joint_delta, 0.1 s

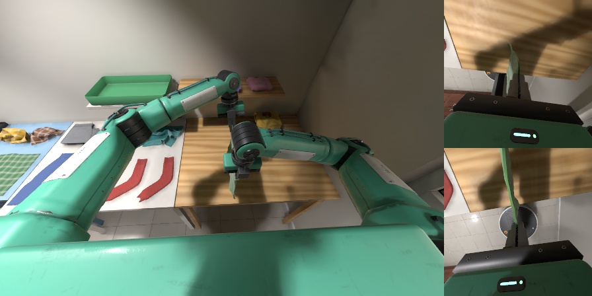R joints 61 29 -71 133 69 -110 95, 381 -77 310, 7 1 -100, 1 -100 -1, 2. L joints 77 4 -76 67 86 -97 62, 620 -77 311, -21 -11 -97, 1 -99 11, 2. Torso joints 808. Base. Head -3 52. Camera 132 -5 792, 62 -3 -79, -5 -100 0

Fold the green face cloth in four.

R500498500499500499501498 L500501500501499500499498 B500500500
